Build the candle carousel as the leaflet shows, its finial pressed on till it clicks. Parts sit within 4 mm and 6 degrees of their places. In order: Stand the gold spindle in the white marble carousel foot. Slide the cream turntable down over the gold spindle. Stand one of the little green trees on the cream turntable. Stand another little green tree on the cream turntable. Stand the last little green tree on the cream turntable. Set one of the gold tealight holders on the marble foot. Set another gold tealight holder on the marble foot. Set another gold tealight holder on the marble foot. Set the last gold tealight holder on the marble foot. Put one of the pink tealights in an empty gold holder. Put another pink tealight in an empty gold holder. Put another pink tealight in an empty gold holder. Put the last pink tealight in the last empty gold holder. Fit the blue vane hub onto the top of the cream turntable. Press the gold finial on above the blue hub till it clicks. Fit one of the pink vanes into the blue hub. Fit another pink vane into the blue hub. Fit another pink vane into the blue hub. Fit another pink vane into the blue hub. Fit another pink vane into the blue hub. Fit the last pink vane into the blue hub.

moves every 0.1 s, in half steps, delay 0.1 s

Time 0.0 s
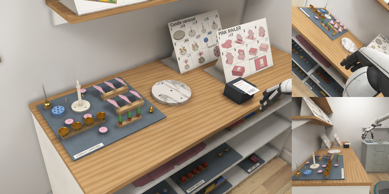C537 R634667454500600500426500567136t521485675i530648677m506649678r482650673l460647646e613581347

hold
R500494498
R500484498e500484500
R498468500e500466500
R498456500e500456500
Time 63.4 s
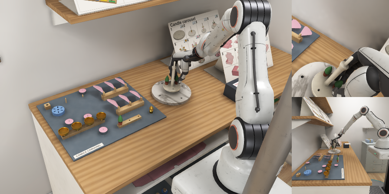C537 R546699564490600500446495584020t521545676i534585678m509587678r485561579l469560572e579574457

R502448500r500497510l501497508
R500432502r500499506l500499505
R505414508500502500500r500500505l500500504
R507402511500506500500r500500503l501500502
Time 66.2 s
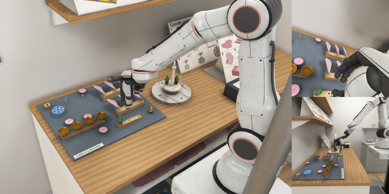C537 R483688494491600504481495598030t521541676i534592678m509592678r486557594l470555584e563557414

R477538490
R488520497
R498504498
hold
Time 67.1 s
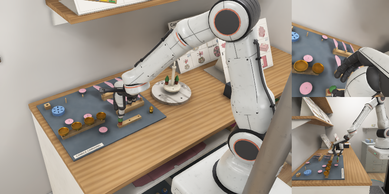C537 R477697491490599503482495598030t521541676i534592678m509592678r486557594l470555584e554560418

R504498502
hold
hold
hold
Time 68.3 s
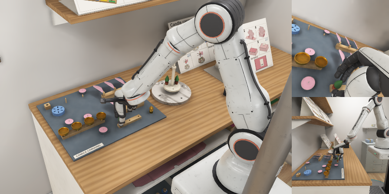C537 R477708491491600503482495598030t521541676i534592678m509592678r486557594l470555584e547564422

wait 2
Rt500503500i500496499m500498500
Rt500505500i500494499m500495500
Ri500494500
Rt500504500i500496500m500495500
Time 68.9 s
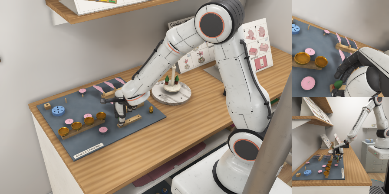C537 R477708491490599503482495598023t521544677i534588678m509589678r486557594l470555584e547564422

Rt500504500i500496500m500495500
Rt500504500i500495500m500495500
Rt500504500m500495500
Rt500499500i500495500m500501500
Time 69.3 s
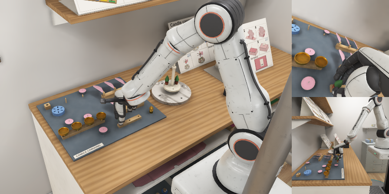C537 R477708491490599503482495598015t521547677i534583678m509584678r486557594l470555584e547564422

Rt500504499i499499499m500499499r500500499
Rt501508497i499498498m500497498r500500496l500501497
Rt501509498i499499499l501501496
R502490500r500500496
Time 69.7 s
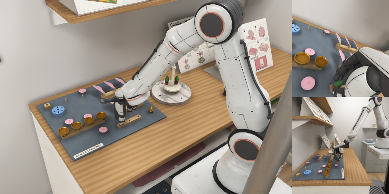C537 R477708491490599503482495598013t521548676i534582678m509583678r486557592l469556583e547564422

R502480500r500500496l501501496
R504466500i499496499r500500496
R506458501500502500500r500501496l501501497
R515446513500510500500r500501496l500501497
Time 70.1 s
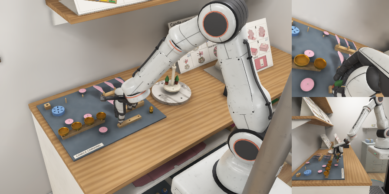C537 R478703491490599504482495598013t521549677i533582678m509583678r486557587l470557578e551561420

R526440524500520500500t501508498m500496499r500501496l500501497
R540442536500532500500t501509497i499496498m500495498r500501496l500501497
R553450545500544498500r500501497l500501497
R562460556498552498500r499501497
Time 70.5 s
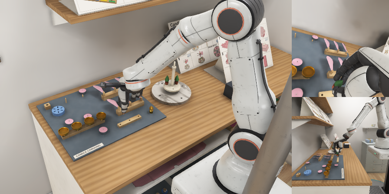C537 R483692496490599505496494600013t521549677i533582678m509583678r486558583l470558575e557559417

R566470562498554500500r499502498
R571480565500554498500
R571486567502554498500
R571494569502554498500
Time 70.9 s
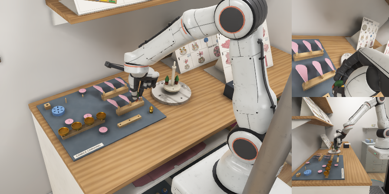C537 R497685509492599507535496594012t521549676i533582677m509583678r486560580l469559573e558559419

R573500571500554498500
R575506573500556498500
R573510571502556498500
R575514573502556498500
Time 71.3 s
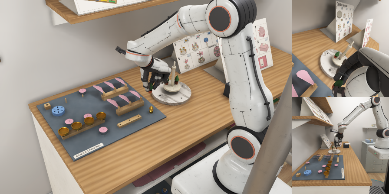C537 R512685524495600509569497572012t521549676i533582677m509583678r486560580l469559573e554563429

R574520575502554498500
R573524573502552498500
R569528570502548498500
R560526560500538498500
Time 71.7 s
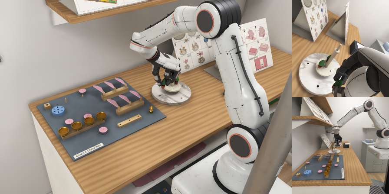C537 R530690541500600510594497535012t521549676i533582677m509583678r486560580l469559573e550575448

R551526551500526498500
R538522539502514498500
R527518526
R515508513
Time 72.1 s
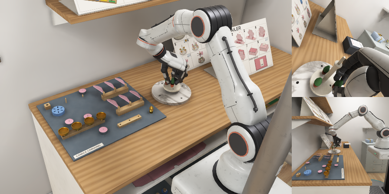C537 R540695552503600509598496518012t521549676i533582677m509583678r486560580l469559573e550582457

R506502503502500500500
hold
hold
R500498498
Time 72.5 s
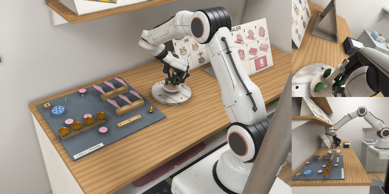C537 R541696553503600509598496518012t521549676i533582677m509583678r486560580l469559573e551582457

hold
R500498496
R500498496
hold
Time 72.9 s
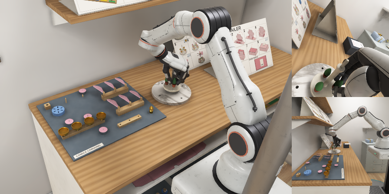C537 R541696553503600509598495518012t521549676i533582677m509583678r486560580l469559573e550582457

R500498498
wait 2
R500502500498500498500
R498508502494500497500t499509498i500497500m499495498r500501499
R498510502
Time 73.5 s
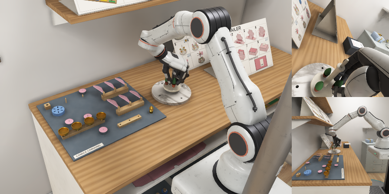C537 R541697553504600508598495518012t521549676i533582677m509583678r486560580l469559573e550584458

R502508500
R502506498
R502506498
hold
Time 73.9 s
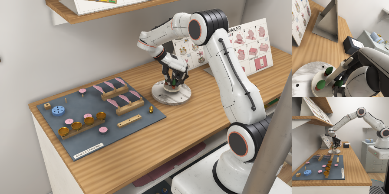C537 R541699553504600506598494518012t521549676i534582678m508583678r486561579l469559572e549585459

hold
hold
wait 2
R502498498
hold
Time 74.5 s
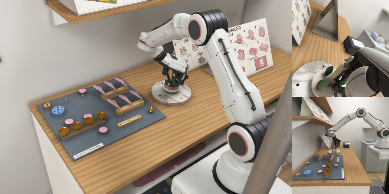C537 R541699553504600507598495518012t521549676i534582678m508583678r486561579l469559572e549585459

hold
R502502498500504500500
R500506498500508500500
R500506498
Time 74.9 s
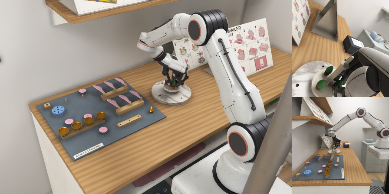C537 R541700553505600507599495515012t521549676i534582678m508583678r486561579l469559572e549586460

hold
hold
Rt500504499i500498499m500497499
R502498500t499500500i499500500m500499500
Rt500499500i500501500m500501500
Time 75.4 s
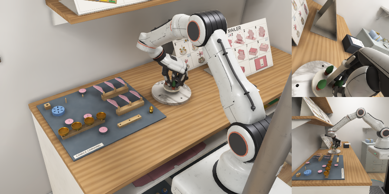C537 R541700553505600506599494515012t521549677i534582678m508583678r486561579l469559572e549586460

Rt500499500i500502500m500502500
R500496498t500498500i500503500m500503500
R500492498t500497500i500503500m500503500
R502478498t500492500i500509500m500508500r500500504l501498503
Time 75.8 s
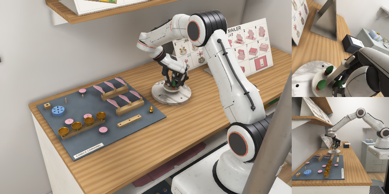C537 R541700553505600506599494515017t520547677i534584678m508586678r486561579l469559572e549586460

R502464498t501488500i500514500m500513500r500498505l501496505
R498454496t501484500i500517500m500516500r500497510l501497507
R491452489l500499504
R477460470498494500500r500500505l500500503
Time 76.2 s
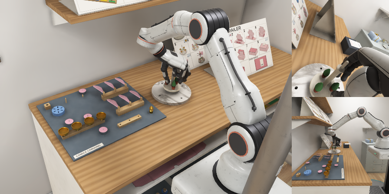C537 R540693553504600506599495515043t521535677i534599678m509599678r486558586l470556578e550583458

R461470450498486500500t500498500r500500503l501500502
R441480433498472500500r500500503l501500502
R426488425498460500500l501500502
R416496422498454500500r500500502l500500503
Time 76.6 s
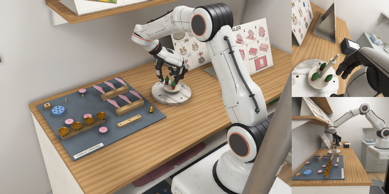C537 R529687541503600506595495530055t521528677i534604678m509604678r486558592l470556582e549574445

R408504423498450500500
R402510425496448500500
R401514429496448500500
R401516433496448500500
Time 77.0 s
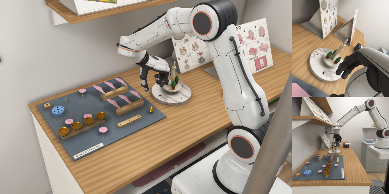C537 R511688527502600506580495560055t521528677i534604678m509604678r486558594l469556584e547570436

R397520434496448502500
R398522440496448502500
R396526442498446502500
R394528444498448502500
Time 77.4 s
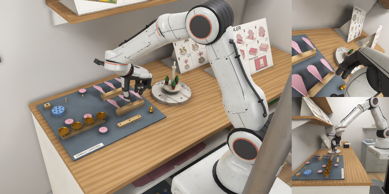C537 R485693512501600504546495589055t521528677i534604678m509604678r486558594l469556584e541569428

R398530448496452502500
R407528457496458502500
R420526466498470502500
R435524474498482502500
